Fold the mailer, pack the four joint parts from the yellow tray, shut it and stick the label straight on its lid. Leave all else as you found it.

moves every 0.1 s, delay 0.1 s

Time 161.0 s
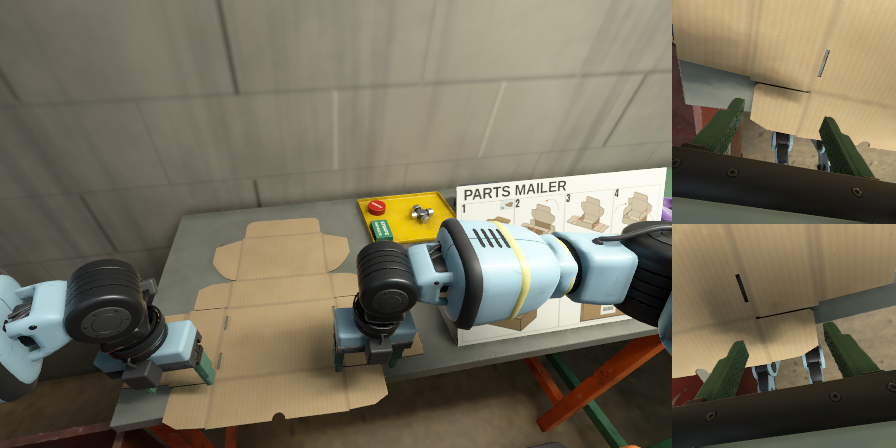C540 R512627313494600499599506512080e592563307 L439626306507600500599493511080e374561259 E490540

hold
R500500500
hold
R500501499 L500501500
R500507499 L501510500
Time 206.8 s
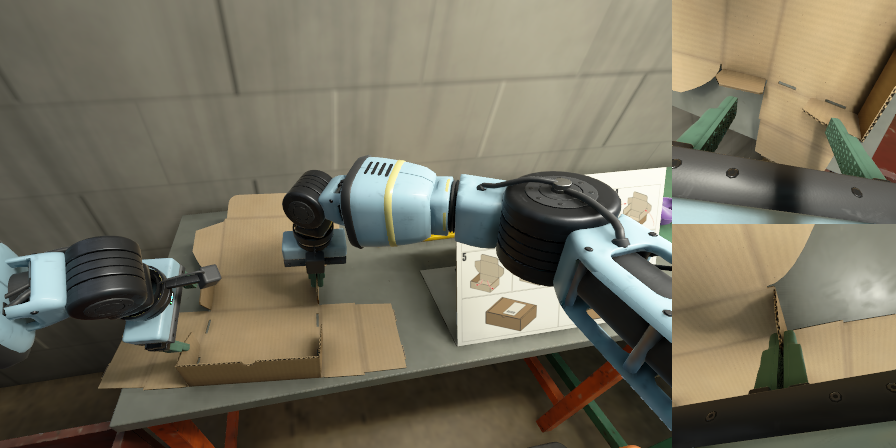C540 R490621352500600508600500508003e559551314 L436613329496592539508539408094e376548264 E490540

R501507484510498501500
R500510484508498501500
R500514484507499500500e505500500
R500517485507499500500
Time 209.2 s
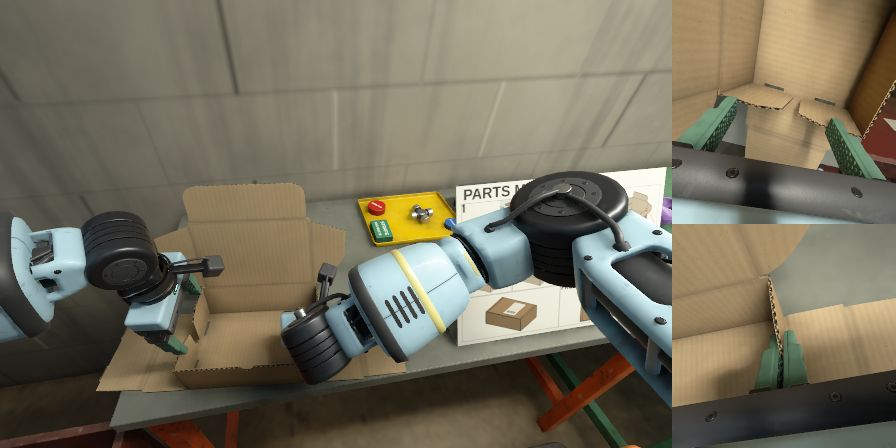C540 R491626337495574568600500508003e562552314 L436615328500598520505520402094e379547267 E490540

hold
hold
L499511497496500500494
L499514496491500500500
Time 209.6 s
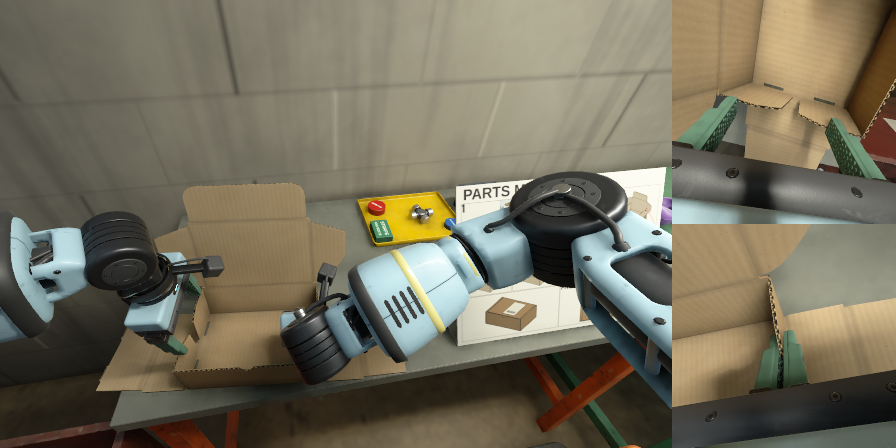C540 R491626337495574567600500508003e562552314 L436615328500598519505519402093e379547267 E490540

L499515498489500500500
L499515498488500500500
L499515498490500500500
L499515498493500500500
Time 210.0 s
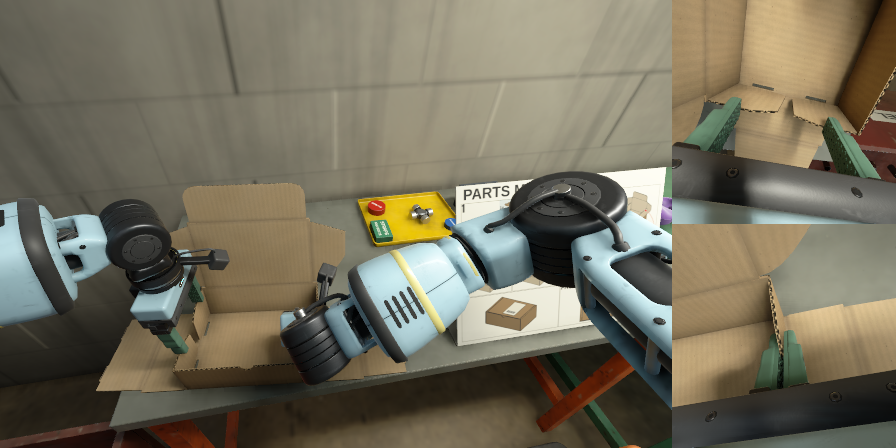C540 R491626337495574567600500508003e562552314 L436617328500600503506503400087e383548271 E490540

L498516498495500500500
R499503501498500499524
hold
hold
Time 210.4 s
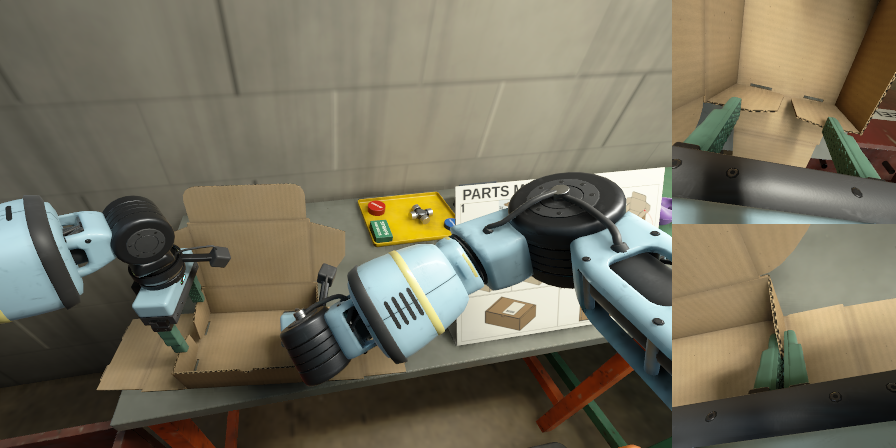C540 R491627337495574567600499508011e562552315 L436617328500600501506501400087e384549273 E490540

R500501503
R500500503499500500500 L498516497496500500497
R500493501494500500500 L498516496
R501484498488501499508
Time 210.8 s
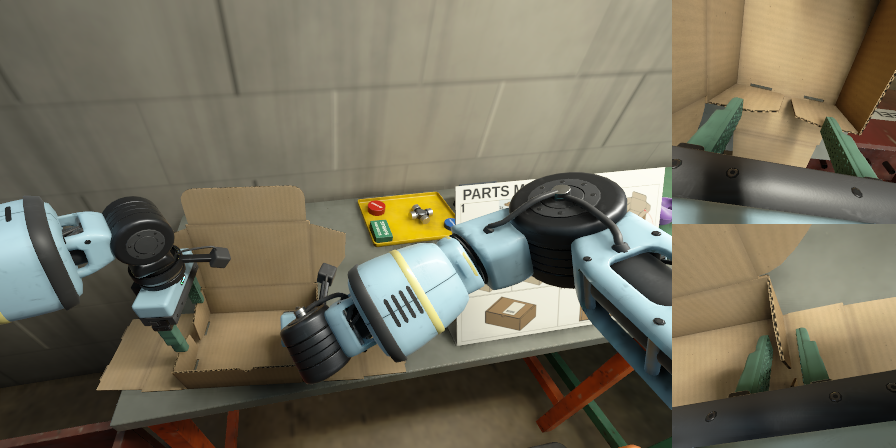C540 R491627337495575566600499508027e562552314 L436617328500600501506501400082e384549273 E490540

R504472496479502499500 L498515496
R507465492471501499517e521472500
R514467488470500503500e532477497 Le503503502
R522477483472499507524
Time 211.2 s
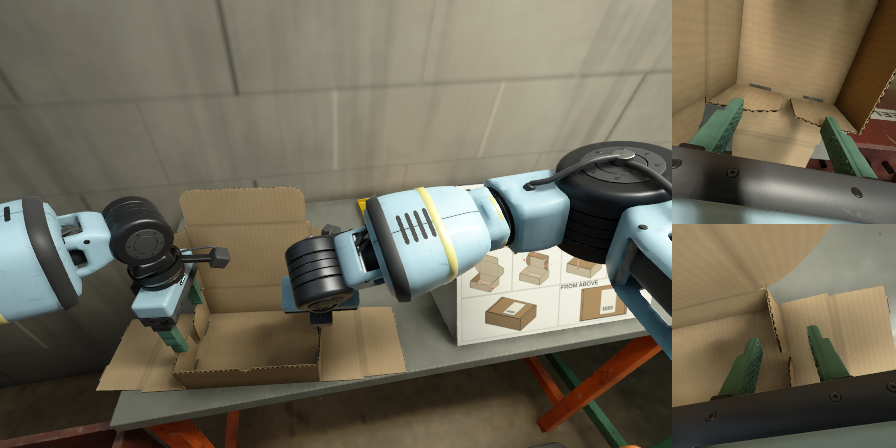C540 R494614334496592538600501507052e569543315 L436617328500600501506501400082e384549272 E490540

R531487482476498509500
R537497481479498510515
R542509486484499508500
R543521493489499506500
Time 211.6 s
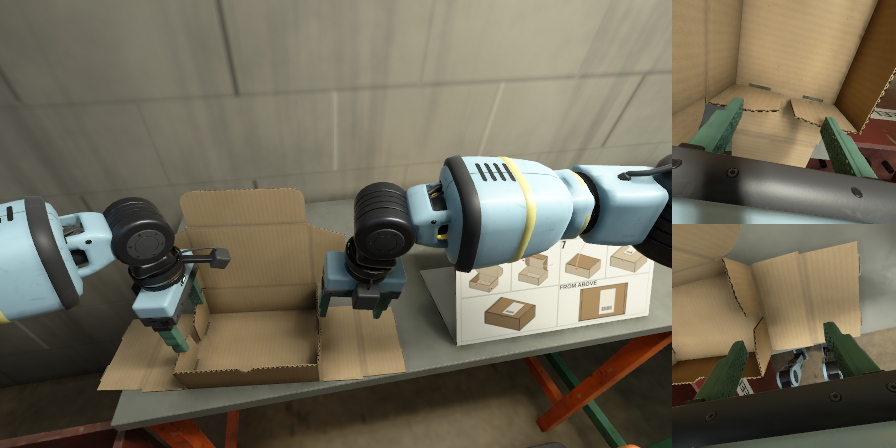C540 R508609326483598506598517506081e589543311 L436618328500600500506500400082e384548273 E490540

R535530498
R526534501e520513489
R514528502e508509495
R505519502e502507499
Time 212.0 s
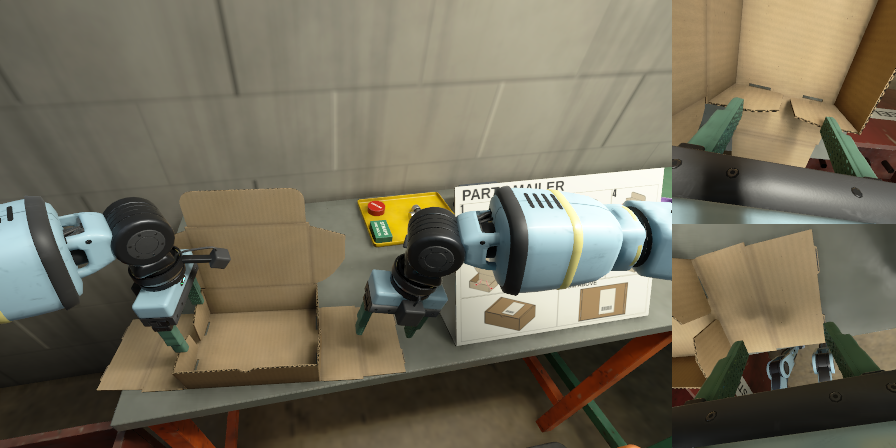C540 R521622325479598499598521506081e604550304 L436618328500600500506500400082e384548273 E490540

R500510501499500500500
hold
hold
hold
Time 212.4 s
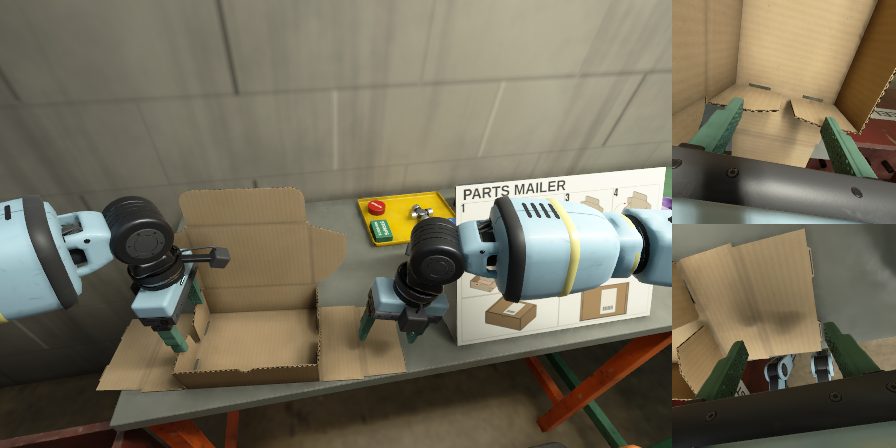C540 R522624325479598499598521506081e605551303 L436617328500600500506500400082e384548273 E490540

R501506501500500504500 L495515495497500500496
R502512501500501509500 L492515495
R501515500499501510500
R498513500499500508500 L496514496
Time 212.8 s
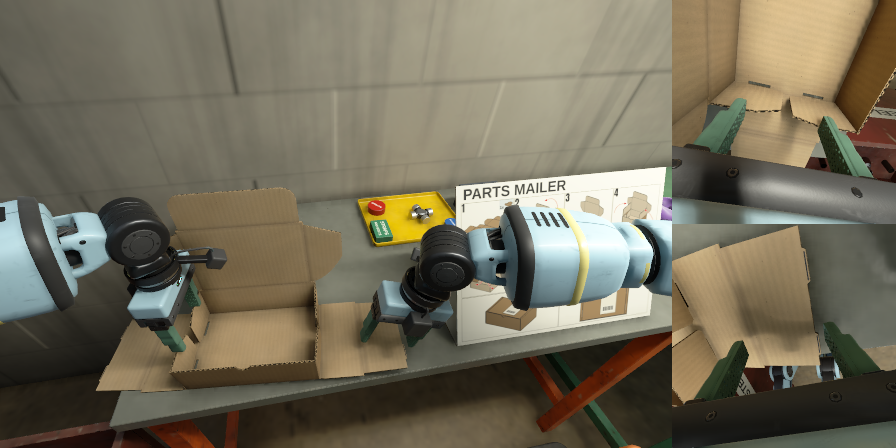C540 R523627324471596499596529505081e608553301 L435618327501600500505500400077e383548272 E490540

R491507501
R486500501
R487490500 L499514496
R490483500 L501514496
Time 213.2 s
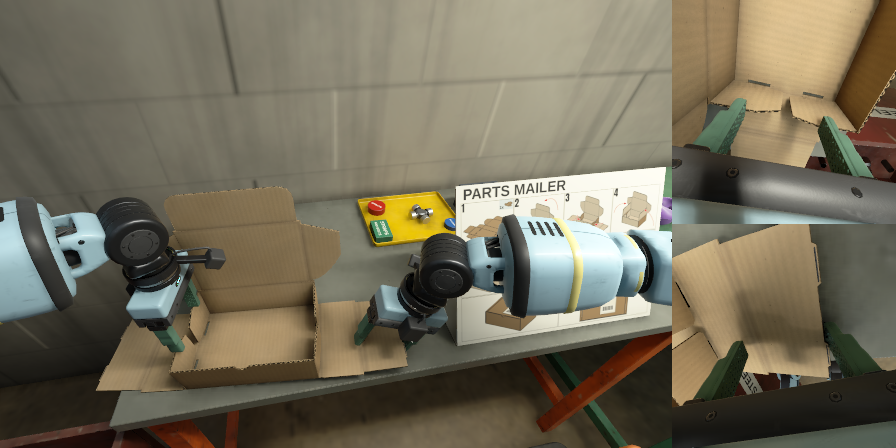C540 R520629324467594498594534505082e608556300 L435618327501600500505500400077e383548271 E490540

R488479500 L503514496
R488478501e494487505 L502514496
R484475503500500500500
R480473506500500499500
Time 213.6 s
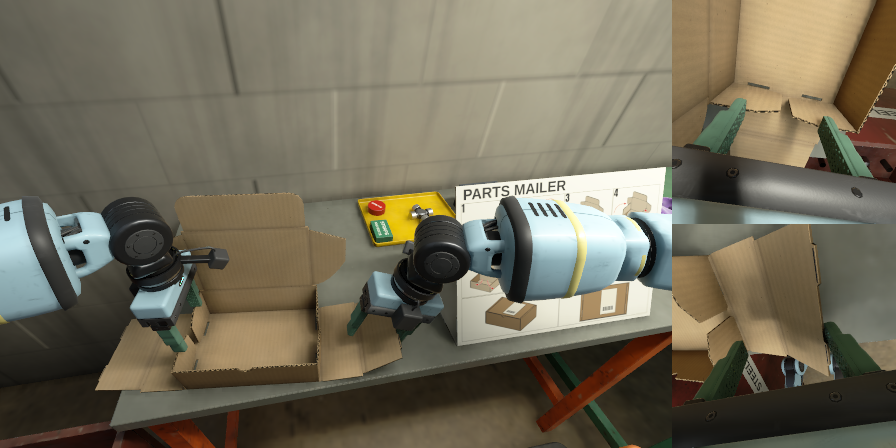C540 R516620324467594498594533505081e607553302 L436618327500600499506499400077e384548272 E490540

R476472507500500496500
R472473507500500494491
R468477507501500490500
R467482507501500488494
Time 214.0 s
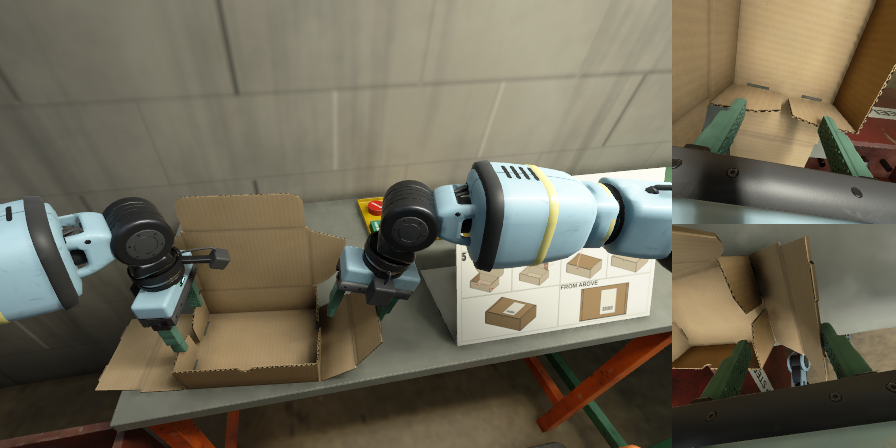C540 R506609327473596498596527505072e597547308 L436618327500600499506499400077e384548272 E490540

R469489507501499488500e450483513
R471495506500499491500
R470499504500500497500
R469502501500500504500
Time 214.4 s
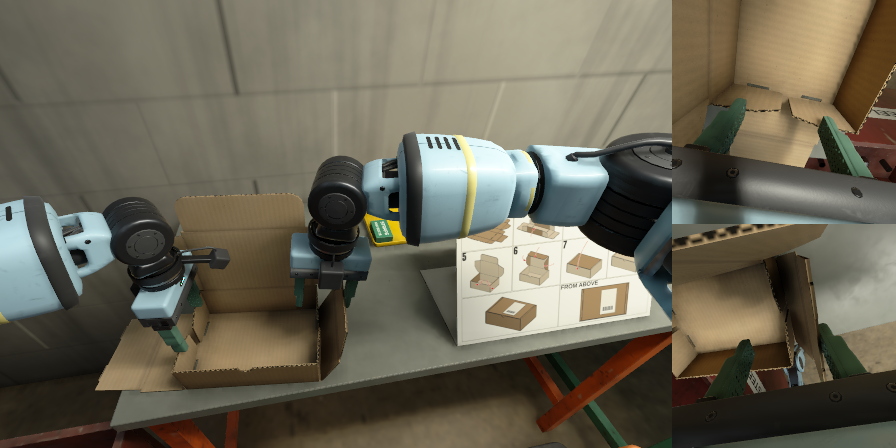C540 R493604329488599499599512506067e576540314 L436618327500600499506499400077e384548272 E490540

R470505500500500511500
R473506500499500515493
R479510500499500515500
R485515500500500514482e511517498
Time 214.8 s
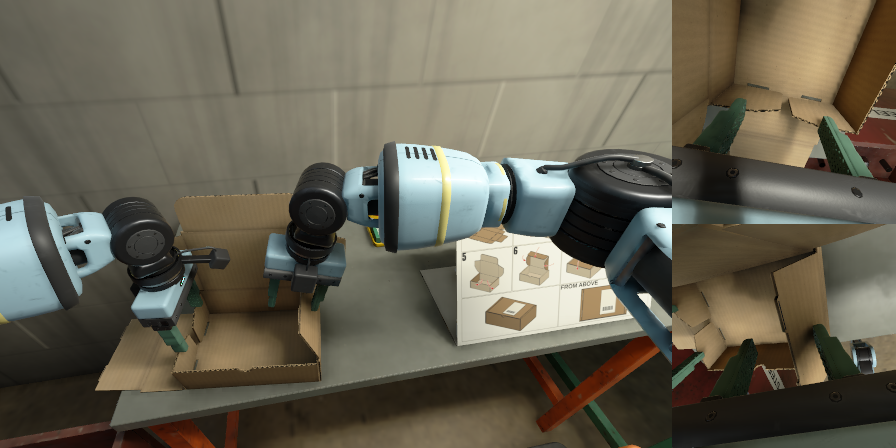C540 R481606328473596498596528505060e571545314 L436618327500600499506499400077e384548272 E490540

R494518500500500509500e510514498
R501517501500500502476e504509499
R507516501500500491500e490500501
R508514501500500480487e471490503
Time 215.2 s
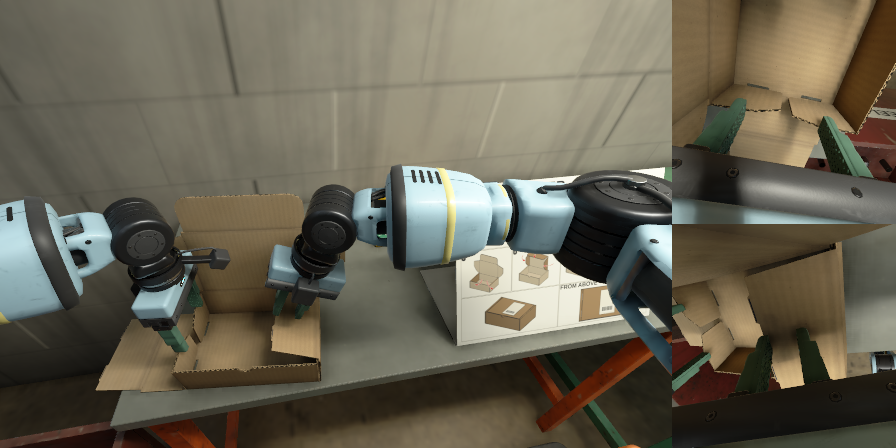C540 R479612329465594499594535505022e574550314 L436618327500600499506499400077e384548273 E490540

R506510501501500468500e447482501
R504507501502500462500e430483496
R504502501502500469500e441488493
R507500501501500480518 L499514497498500500500
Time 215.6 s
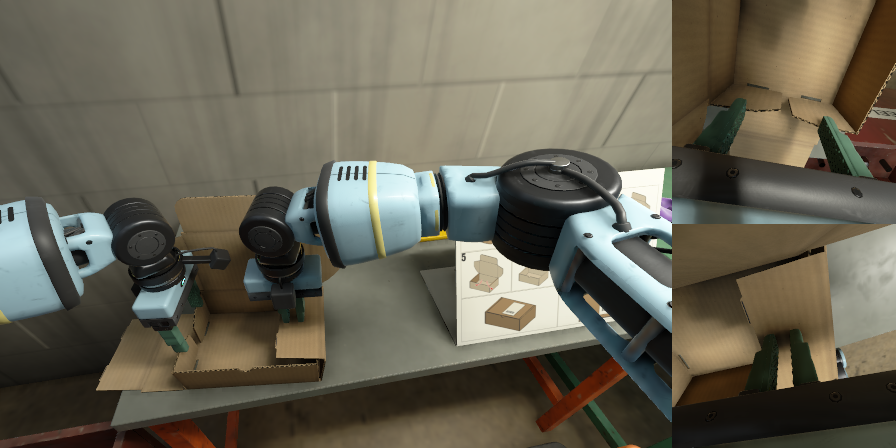C540 R482616329510600500599490506015e554545314 L436618327500600499506499400077e384548273 E490540

R509500502501500490500
R509503502501500496537
R508505502500500500500
R507507503501500503526
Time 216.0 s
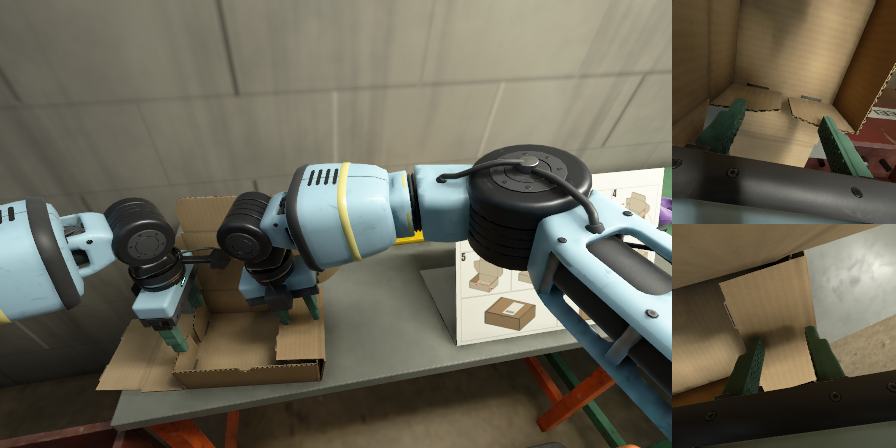C540 R485616329522597502597477505051e546543313 L436618327500600499506499400077e384548273 E490540

R506513507511498510500
R504518512521497515494
R502519514526498515500
R501519515527499512485
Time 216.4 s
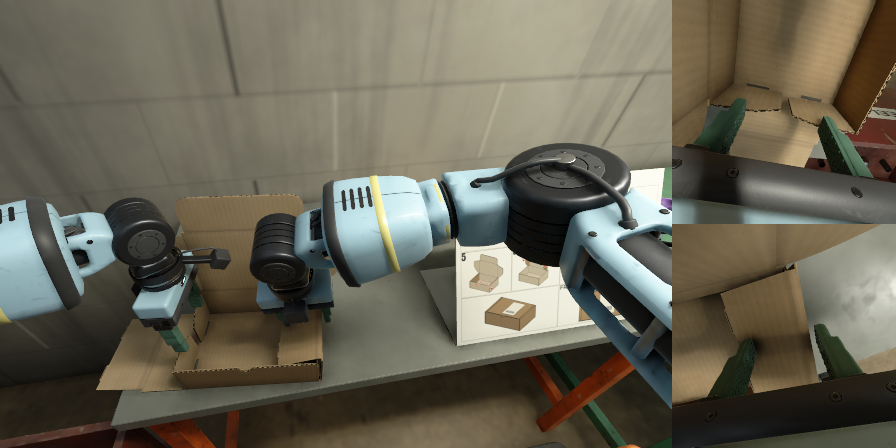C540 R487621332506597522600492505060e555544314 L436618328500600499506499400077e384548273 E490540

R501518514527499507500e501505500
R503515512525499503485e494506500
R504511507516499501500e495507500
R505510504506500501465e500506500
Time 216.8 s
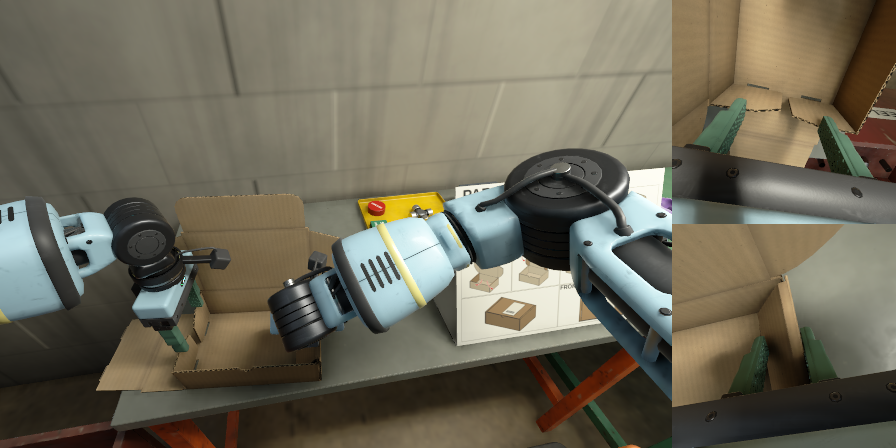C540 R488627336497583556600500506034e558545315 L436618327500600499506499400077e384548273 E490540

R505507503
R506506503
R506505503
R507504503499501497500
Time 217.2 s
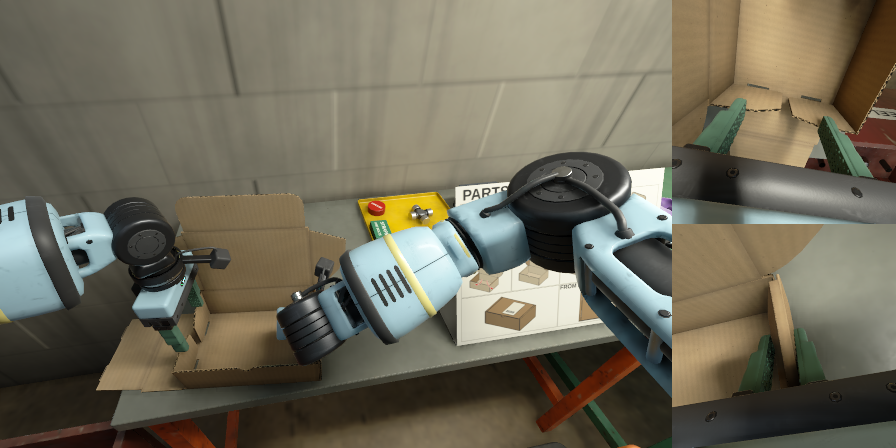C540 R489628337494581558600503506022e560546315 L436618328500600499506499400077e384548273 E490540

R507503503
R507501503
hold
hold
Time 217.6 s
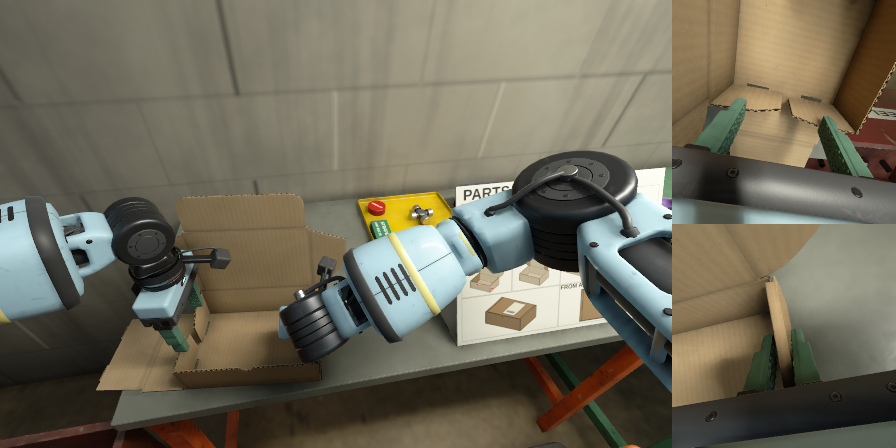C540 R490628336495582557600502506015e561546315 L436618327500600499506499400077e384548273 E490540

hold
hold
hold
R501510502500500499497
R501518502
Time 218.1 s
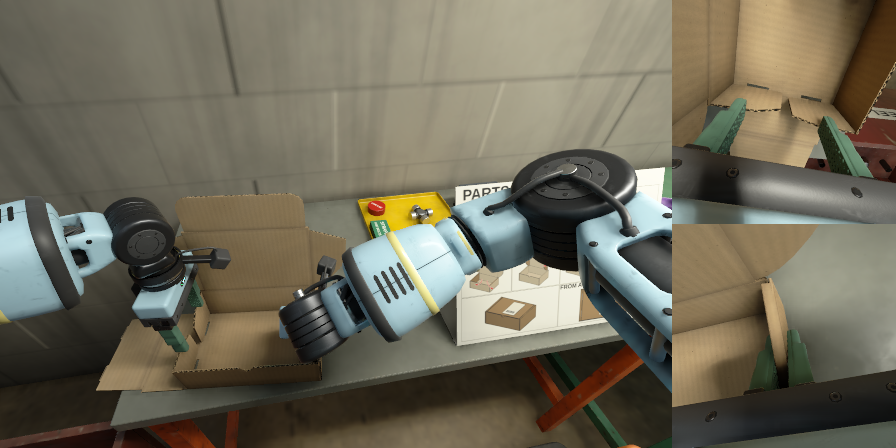C540 R491627337496582558600501506009e560546315 L436618327500600499506499400077e384548273 E490540

R501524502
R501525502
R501521502498501500505 L499514497
R502519502 L499512496
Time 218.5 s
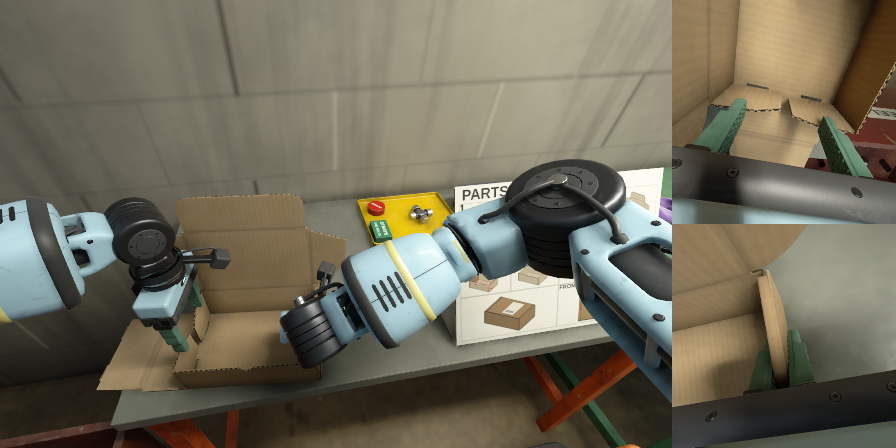C540 R491631337496581558600500506010e560549315 L436618328500600499506499400077e384549273 E490540

L497503494
R501515503 L494491490498499500504
R501510503 L486479488499491500500
R501505503e496500500 L480473487500481500504
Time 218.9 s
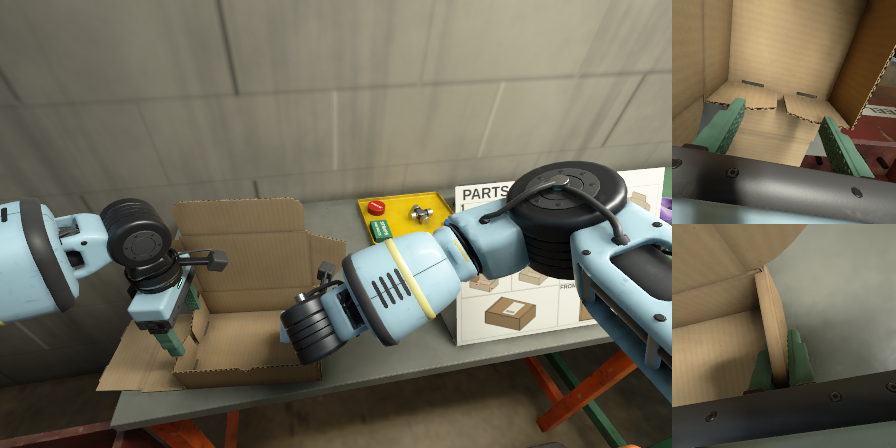C540 R491631336496583555600501506010e560549315 L435617325500600498506498400080e383548271 E490540

R501503503 L475483489501470500500e481488479
L473493492501462500503e483493480
L472499494500459500500e485498481
L473504495499458499500e488502484
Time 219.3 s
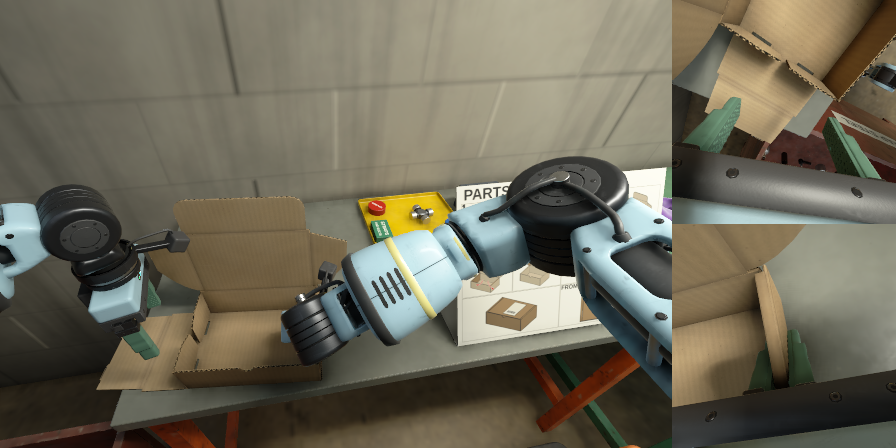C540 R491631336496583556600501506010e560548314 L425608320501600500546499411087e375543262 E490540

L475508502498458496500e491504487
L476514507496458492495
L477517511496459490500
L477519512496460490500
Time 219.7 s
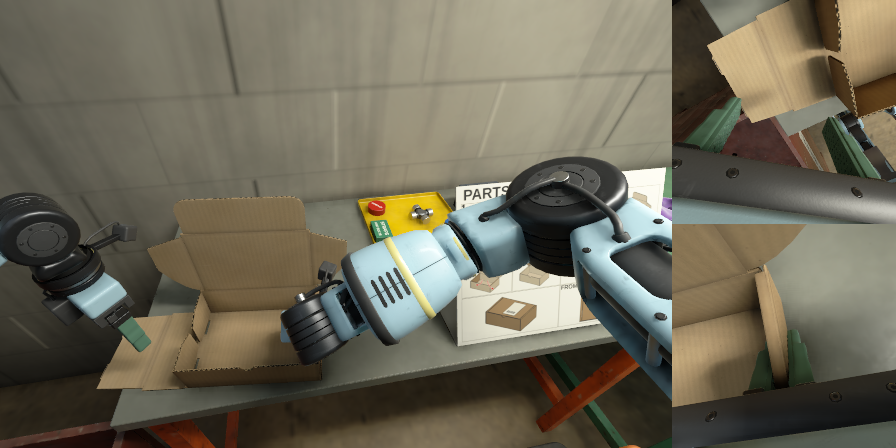C540 R491631336497583556600501505010e560548314 L414611320508600498589493455082e370545256 E490540

L482523510497468492500
L487526507498477494500
L494524505499488497500e501507500
L498519502500496499497
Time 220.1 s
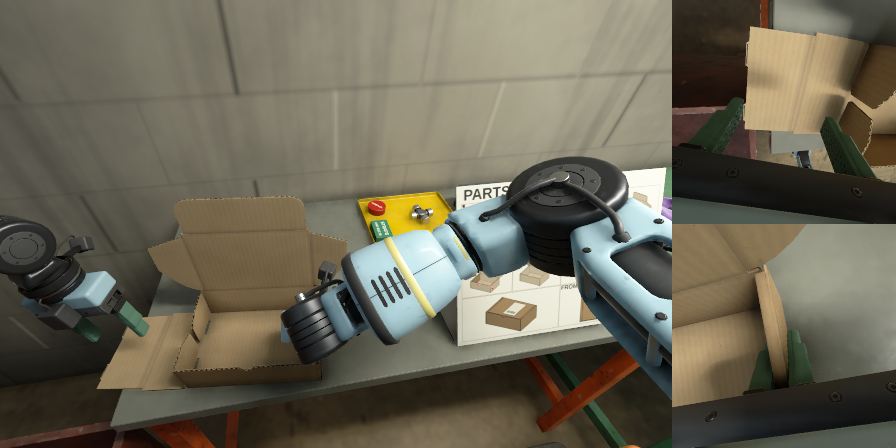C540 R491631336497583555600501505010e560548314 L406621324520598500598480502082e369551253 E490540

L501510501501500500497
hold
L500501500
hold
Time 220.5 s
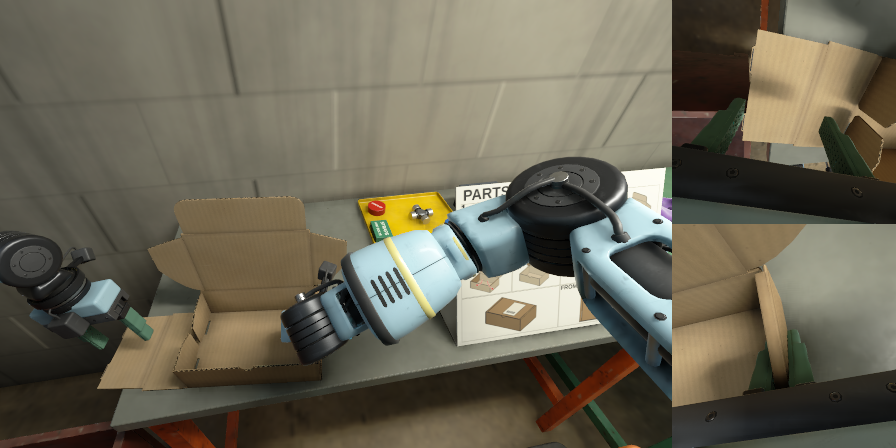C540 R491632336497583555600501505010e560548314 L406626325521598502598479506079e369552254 E490540

hold
hold
R501503502503500504490 L498505502500501496500
R502503502502500507500 L496509504500501491500
R501504502502500506500 L497513504500500490500
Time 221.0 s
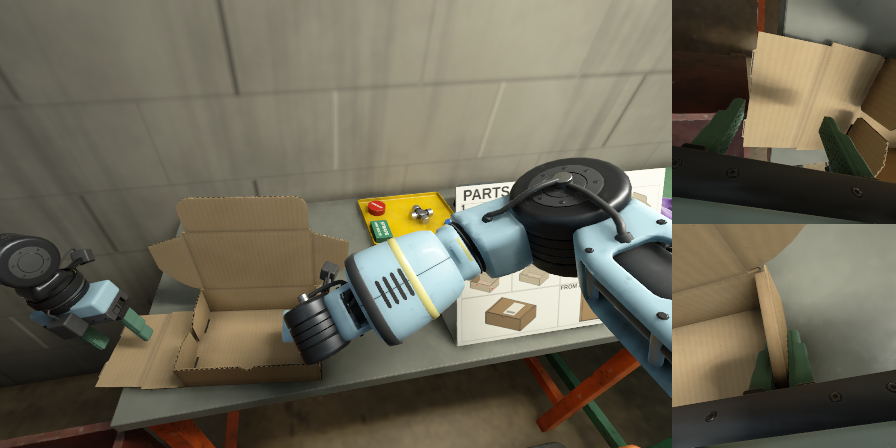C540 R491631336494583556600504505010e561548314 L405627325525597501597475505079e369553254 E490540

R500503502 L501513502500500492500
L508507501
L513499501
R500503502503500498500 L512490501
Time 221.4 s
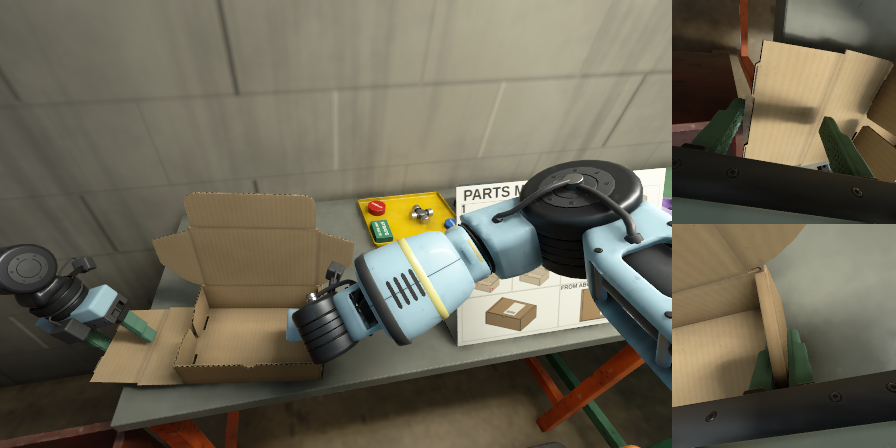C540 R492632336491583555600508505010e564549314 L407631326534594501594466505079e370557253 E490540

R500504502503500496500 L508484501
R499504502503500495500 L509480500
R499503502503500495500 L511477500
L514474501500500500500
